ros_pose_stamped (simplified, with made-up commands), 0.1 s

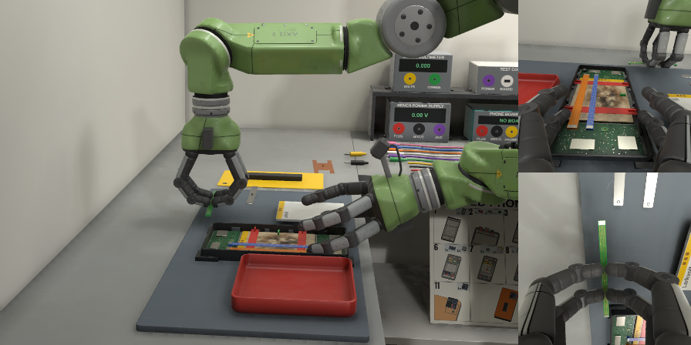R 595 -174 29, -1 0 -100, -100 -2 1, 1, tips 18 -9 130, 18 8 130, -18 9 131, -18 -8 130. L 430 -42 46, 94 -1 -33, 0 -100 3, 97, tips 18 56 147, 18 -56 147, -18 -56 146, -18 57 147. Base. Camera 428 1026 379, 7 -97 -24, -100 -8 1
right_pose: {position: {x: 0.5947, y: -0.1735, z: 0.0292}, orientation: {x: 0.714, y: -0.700, z: -0.004, w: 0.003}}
right_gripper: {position: 0.0008}
right_thumb: {thumb_x: 0.0183, thumb_y: -0.0086, thumb_z: 0.1301}
right_index: {index_x: 0.0184, index_y: 0.0082, index_z: 0.1304}
right_middle: {middle_x: -0.0184, middle_y: 0.0088, middle_z: 0.1305}
right_ring: {ring_x: -0.0184, ring_y: -0.0080, ring_z: 0.1305}
left_pose: {position: {x: 0.4298, y: -0.0423, z: 0.0462}, orientation: {x: 0.816, y: 0.008, z: 0.577, w: 0.014}}
left_gripper: {position: 0.0966}
left_thumb: {thumb_x: 0.0184, thumb_y: 0.0562, thumb_z: 0.1465}
left_index: {index_x: 0.0184, index_y: -0.0564, index_z: 0.1469}
left_middle: {middle_x: -0.0184, middle_y: -0.0562, middle_z: 0.1463}
left_ring: {ring_x: -0.0184, ring_y: 0.0567, ring_z: 0.1467}
base: {forward: 0.0000, left: 0.0000, turn_left: 0.000}

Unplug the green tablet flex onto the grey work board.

right_pose: {position: {x: 0.6024, y: -0.1774, z: 0.0146}, orientation: {x: 0.705, y: -0.709, z: -0.002, w: 0.001}}
right_gripper: {position: 0.0000}
right_thumb: {thumb_x: 0.0183, thumb_y: -0.0069, thumb_z: 0.1288}
right_index: {index_x: 0.0184, index_y: 0.0058, index_z: 0.1289}
right_middle: {middle_x: -0.0184, middle_y: 0.0060, middle_z: 0.1294}
right_ring: {ring_x: -0.0184, ring_y: -0.0058, ring_z: 0.1293}
left_pose: {position: {x: 0.4299, y: -0.0394, z: 0.0385}, orientation: {x: 0.818, y: 0.001, z: 0.575, w: 0.001}}
left_gripper: {position: 0.0970}
left_thumb: {thumb_x: 0.0184, thumb_y: 0.0569, thumb_z: 0.1470}
left_index: {index_x: 0.0184, index_y: -0.0561, index_z: 0.1463}
left_middle: {middle_x: -0.0184, middle_y: -0.0579, middle_z: 0.1463}
left_ring: {ring_x: -0.0184, ring_y: 0.0558, ring_z: 0.1471}
